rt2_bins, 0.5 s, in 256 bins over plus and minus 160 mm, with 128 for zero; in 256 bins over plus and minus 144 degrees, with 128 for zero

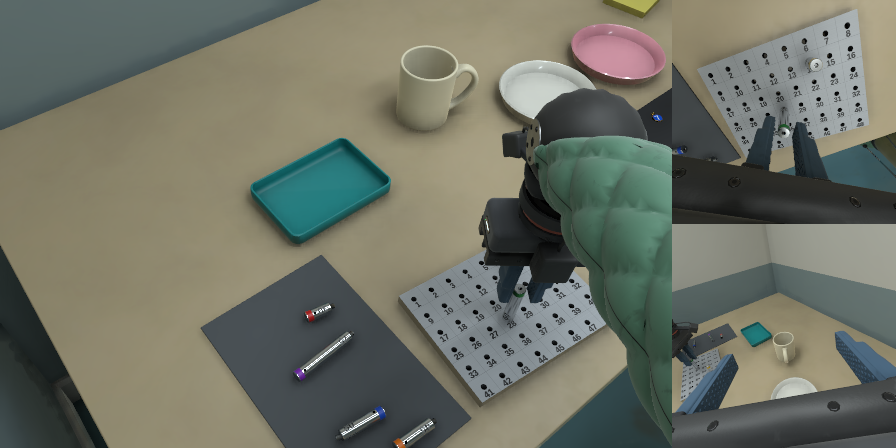R 705 -95 328, 64 71 -29, 76 -64 9, 110. L 597 359 74, 0 1 -100, -73 -68 0, 22. Camera 497 758 627, 42 -46 -78, -73 -68 1

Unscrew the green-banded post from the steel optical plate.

0 128 128 128 128 128 128 0 128 128 128 128 128 75 205
